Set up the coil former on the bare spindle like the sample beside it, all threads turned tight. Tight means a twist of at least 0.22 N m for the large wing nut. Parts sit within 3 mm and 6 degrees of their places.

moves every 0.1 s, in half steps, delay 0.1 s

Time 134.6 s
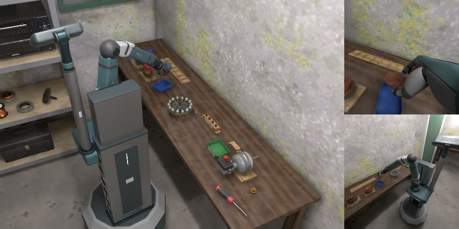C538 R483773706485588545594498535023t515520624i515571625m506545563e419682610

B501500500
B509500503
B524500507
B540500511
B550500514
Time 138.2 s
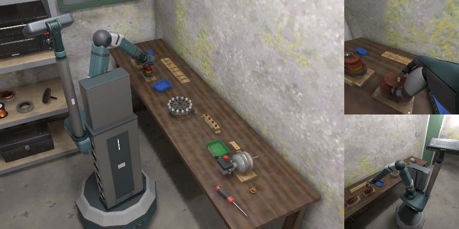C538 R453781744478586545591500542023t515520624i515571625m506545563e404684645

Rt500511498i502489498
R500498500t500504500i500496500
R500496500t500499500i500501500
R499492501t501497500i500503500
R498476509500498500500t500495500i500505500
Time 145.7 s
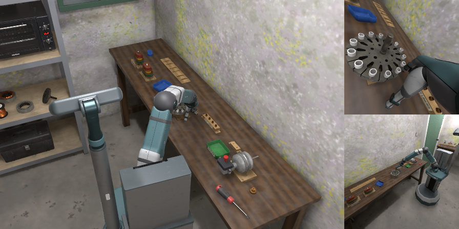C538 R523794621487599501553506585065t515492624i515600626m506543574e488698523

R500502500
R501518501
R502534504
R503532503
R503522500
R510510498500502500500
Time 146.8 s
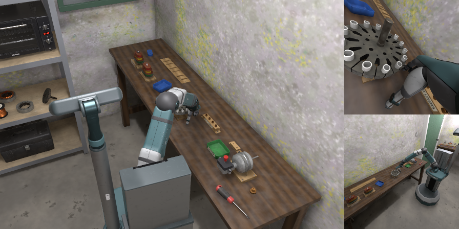C538 R526800621487599501554506584065t515492624i515600626m506543574e490701526

R512500505500502500500
R509500505
R504498501
R500490497
R497472495
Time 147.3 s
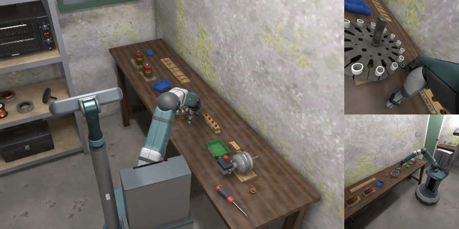C538 R528800622487599501555506583065t515492624i515600626m506543574e491702526

R500458497501502501500
R512460505507512504500
R524470516515524508500
R531478519519528512500
R531478519519530512500
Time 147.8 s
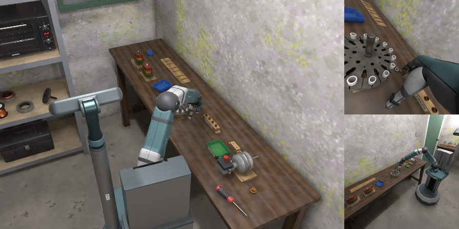C538 R530792623484598508562504578065t515492624i515600626m506543574e491699523

R529480518519528512500
R529482518519526512500
R526484515518522510500
R522486511515518508500
R513492506509510505500
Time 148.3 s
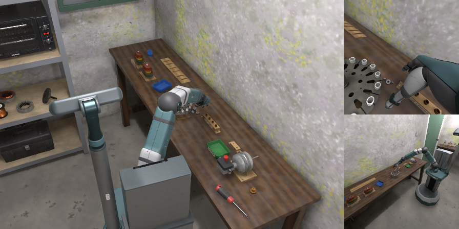C538 R538786629478593529579500561065t515492624i515600626m506543574e493700523

hold
hold
hold
R500506503501502501500t500512500i500490500
R498514506
R496518507503502503500t500510500i500491500
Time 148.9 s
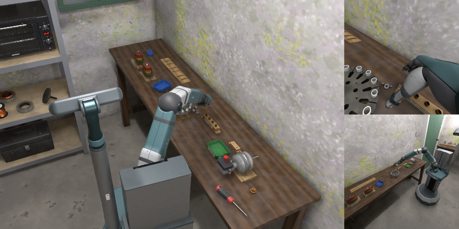C538 R539786630477591534582499557062t515494625i515598626m506543574e493700523

R496516507503502503500t500509499i500492499
R498518506503502503500t500511500i500490500
R499518507503502503500t500512500i500490500
R499518507503504503500t500511500i500489500
R496516507503504503500t500509500i500489500
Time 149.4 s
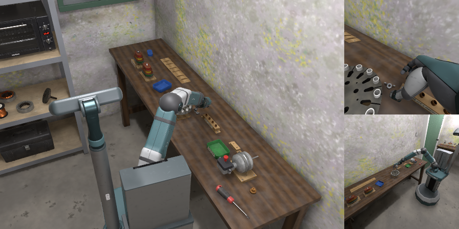C538 R538790632476590536583500555035t515513624i515581626m506543574e494702526

R498518506503502503500t500508500i500494500
R498518506t500502500i500496500
R500516503501502501500t501503500
R500512500t501502499i501494499
R500508500t501500500i500499500
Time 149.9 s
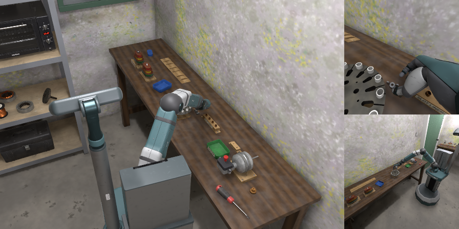C538 R538795634475589539585500553021t515522625i515571626m506543574e495704528

Rt500501500
hold
hold
R500514500t500505500i500494500
R500526500
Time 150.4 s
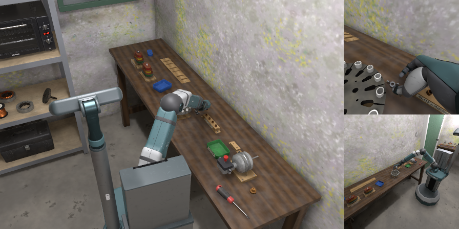C538 R538796634475589539585500553018t515524624i515570626m506543574e495705528

R499526499t500505500i500493500
R500514500t500504500i500493500
R501506499t499504500i500493500
Rt500504500i501493500
Rt500504500i501493500
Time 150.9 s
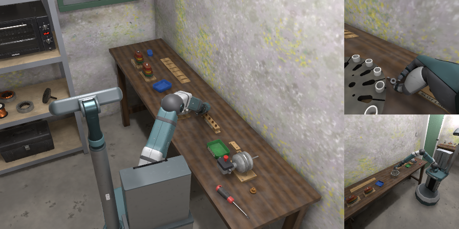C538 R538801634475589539585500553006t515531624i516559626m506543574e496706530

Rt500504500i501493499
Rt500504500i501494499
Rt500505500
Rt500505500i500498500
Rt500502499i500497499
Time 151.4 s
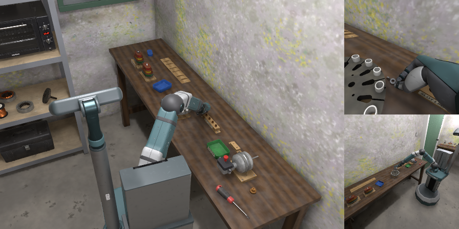C538 R538801634475589539585500553000t515536625i517552626m506543574e496706530

R499498501t500505498i501492497m500500498
R499480501t501509496i502488495m500500497
R500458500t501511496m500500497
R500432497t501512496m500500497
R500414500m500500497
